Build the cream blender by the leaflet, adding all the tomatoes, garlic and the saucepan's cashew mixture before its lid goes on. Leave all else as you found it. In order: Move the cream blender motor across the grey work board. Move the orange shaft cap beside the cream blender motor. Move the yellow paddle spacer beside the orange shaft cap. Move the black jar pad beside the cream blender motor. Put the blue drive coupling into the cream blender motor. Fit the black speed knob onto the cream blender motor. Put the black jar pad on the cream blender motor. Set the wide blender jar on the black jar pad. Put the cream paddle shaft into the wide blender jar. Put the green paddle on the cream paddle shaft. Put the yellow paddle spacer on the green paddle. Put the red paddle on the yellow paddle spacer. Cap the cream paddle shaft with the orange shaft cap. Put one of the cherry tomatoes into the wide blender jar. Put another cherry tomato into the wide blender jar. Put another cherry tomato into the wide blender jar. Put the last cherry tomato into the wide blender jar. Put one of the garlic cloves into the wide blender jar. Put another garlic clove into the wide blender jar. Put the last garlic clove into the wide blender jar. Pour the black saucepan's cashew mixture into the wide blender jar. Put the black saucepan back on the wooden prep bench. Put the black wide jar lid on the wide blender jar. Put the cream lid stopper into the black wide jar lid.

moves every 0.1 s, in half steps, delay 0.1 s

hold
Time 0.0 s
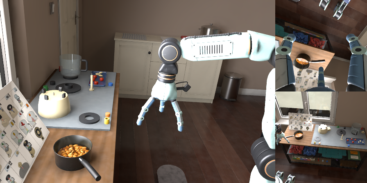C523 R535609442501600500487500401142t500418647i571541647m429541647e619539428

Rt500498499i502501499m498501499
Rt500490495i509505495m491505495
Rt500481488i518510489m482510489
Rt500477483i521512484m479512484
Rt500482485i517510486m483510486
hold
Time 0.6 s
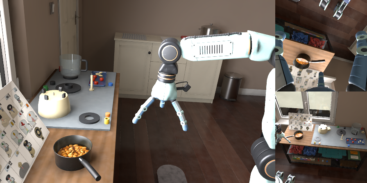C523 R535609442501600500487500401142t500401636i586549638m414549638e619539428

hold
hold
hold
R500496500
R500486500e503488500
R503474500e503474500
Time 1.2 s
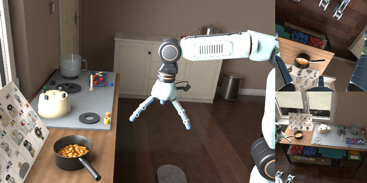C523 R535609442501600500487500401142t500391627i595555629m405555629e619539428

R503462500e503462500
R503454500e503458500
R500446500e503456500
R500452500e501456501
R500460500e500456500
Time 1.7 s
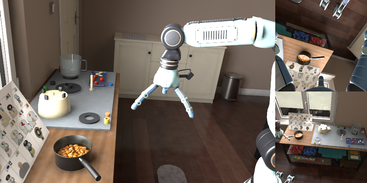C523 R535598442501600500487500401142t500391627i595555629m405555629e620529428

R499462501e500456500
R497460500e500456500
R499458499e500456500
R500460500e500458500
R499462501e500460500
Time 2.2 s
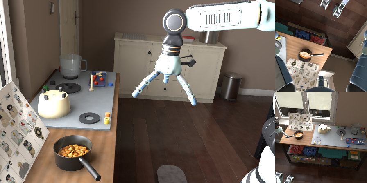C523 R535586442501600500487500401142t500391627i595555629m405555629e620517428

R499462501e500460500
R499460499e500460500
R499460499e500460500
R500462500e500460500
R499462501e500460500
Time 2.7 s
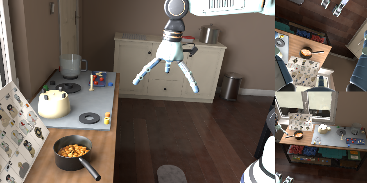C523 R535575442501600500487500401142t500391627i595555629m405555629e620506428

R499466501e500460500
R500476500e500464500
R500488500e500480500
hold
hold
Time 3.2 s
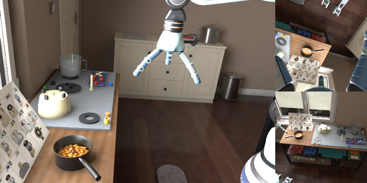C523 R535568442501600500487500401142t500391627i595555629m405555629e619497428

hold
hold
hold
B501499505
B502495517
B504491533
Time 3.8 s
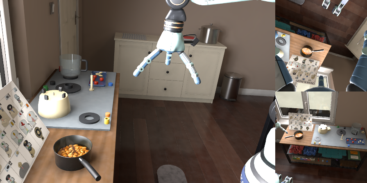C523 R534568441501600500488500401142t500391627i595555629m405555629e619497428

B507487548
R500500503 B509485559
B510483567
B511482570
B511482571
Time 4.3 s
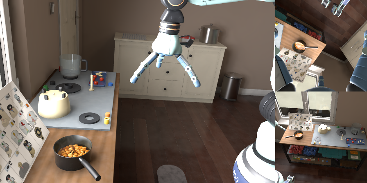C523 R530568429501600501508501400142t500391627i595555629m405555629e616497433

B510482569
B509484561
B507487549
B505491536
B503495521
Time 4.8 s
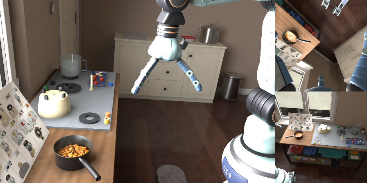C523 R528568417501600501529500404142t500391627i595555629m405555629e610497439

B501498510
B500496512
B501492525
B503487541
B504482554
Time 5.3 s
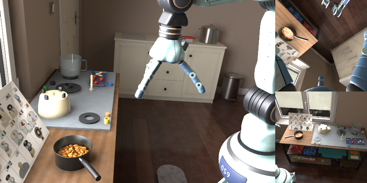C523 R529568411500600501537501407142t500391627i595555629m405555629e609497441

B505479563
B505477570
B505476572
B505477571
B505480564
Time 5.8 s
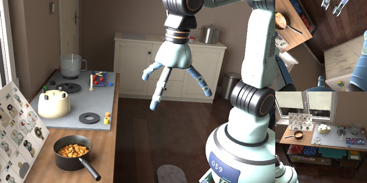C523 R532568400500600501559501419142t500391627i595555629m405555629e603497448

B504483555
B503486543
B502490529
B501495514
B500498509
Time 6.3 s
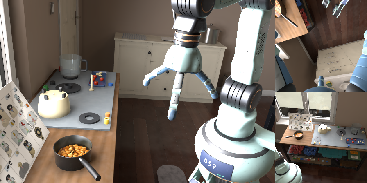C523 R536568392500600501572500430142t500391627i595555629m405555629e598497452

B498495517
B497489533
B497483548
B496479559
B496476567
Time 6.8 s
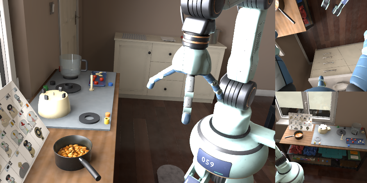C523 R541568389500600501579501439142t500391627i595555629m405555629e596497455

B496475572
B496475573
B496476570
B497479561
B497482553
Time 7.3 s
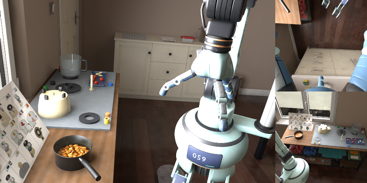C523 R553568385500600501592501462142t500391627i595555629m405555629e589497463

B497486540
B498491526
B499496512
B498497509
B496494519
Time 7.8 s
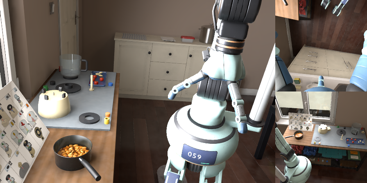C523 R558568384500600501596500472142t500391627i595555629m405555629e585497466

B493489536
B490484550
B487481561
B486479568
B486477571
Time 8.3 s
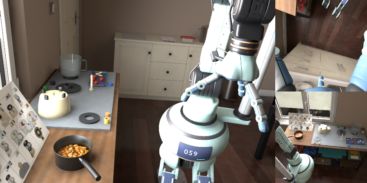C523 R567568387500600501599501486142t500391627i595555629m405555629e581497471

B486477572
B486478570
B487481562
B489484552
B492488539
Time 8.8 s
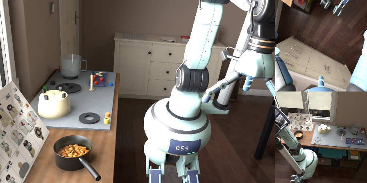C523 R582568395499600500599501514142t500391627i595555629m405555629e573497480

B495492526
hold
hold
hold
hold
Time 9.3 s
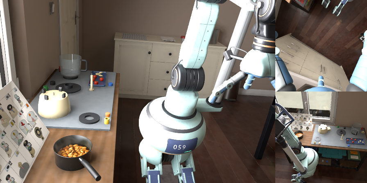C523 R585568397499600501598500520142t500391627i595555629m405555629e570497482

hold
hold
hold
R486506495500506500500t500506505i494497504m506497504
R467512491500514500500t500512510i489494508m511494508
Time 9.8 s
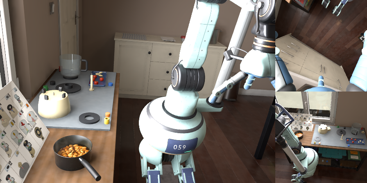C523 R585568397500600500598500519142t500391627i595555629m405555629e570497482

R446520488500524500500t500512510i489494508m511494508
R430528487500530500500t500503502i497498502m503498502
R417532486500536500500t500513506i483490509m517490509
R412532489500538500500t500504502i492495505m508495505
R408532493499538501500t500516508i476486511m524486511
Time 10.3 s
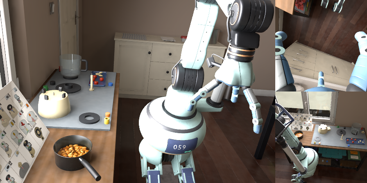C523 R567575394501600501600500493142t500407638i579546640m421546640e569498479

R407530498500538503500t500526509i462478509m538478509
R408530502500538503500t500501501i501500500m499500500
R408528508500538500500t500487494i520512491m480512491
R407526512500538500500
R409526516500538503500t500490496
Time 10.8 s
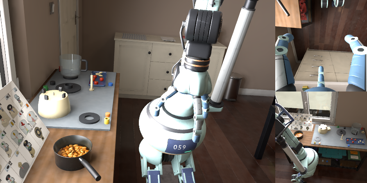C523 R545582394501600501592499462142t500415643i567538646m433538646e566499475

R410524520500538503500
R410522526500538503500i502501499m498501499
R411520532500538500500
R414516534500540500500
R417514540500538503500
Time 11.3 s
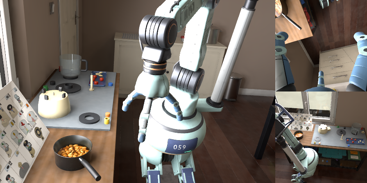C523 R520589400501600500573499432142t500405639i582548639m418548639e561500471

R418512544500538503500
R420510548501538501500
R421508552501538501500
R424504555501538501500
R427502561499538501500
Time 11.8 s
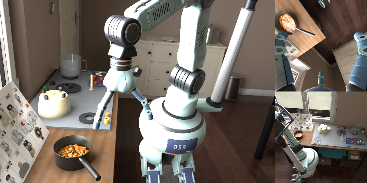C523 R496592413501600500540500409142t500405639i582548639m418548639e555501470

R432502565499538501500
R435500567501538501500
R439500569501538501500
R440500573501538501500
R443500576501538501500
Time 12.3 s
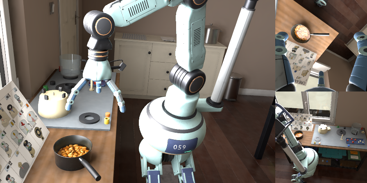C523 R478592431501600499505499400142t500405639i582548639m418548639e549501473

R446500578501538501500
R451500580500538500500
R455500584500538500500
R459500585501538501500
R462500585503538500500
